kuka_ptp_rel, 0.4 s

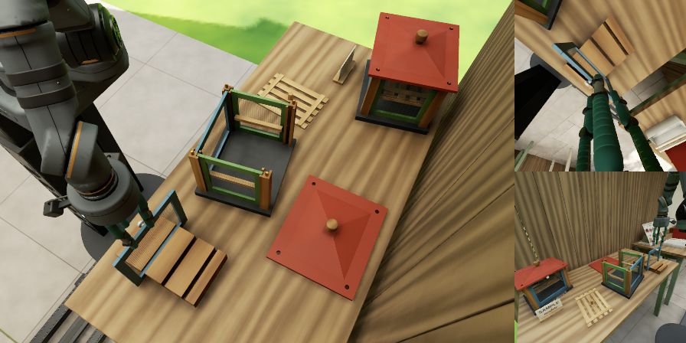R joints -24 70 26 124 -8 35 -145, 416 -152 971, 0 1 -100, 100 1 0, 45. Torso joints 831. Base. Camera 784 -265 1680, -27 43 -86, 86 51 -1

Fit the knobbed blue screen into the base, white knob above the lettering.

PTP_REL {A1 -0.14, A2 0.02, A3 1.21, A4 -0.10, A5 0.32, A6 -1.27, A7 0.48}
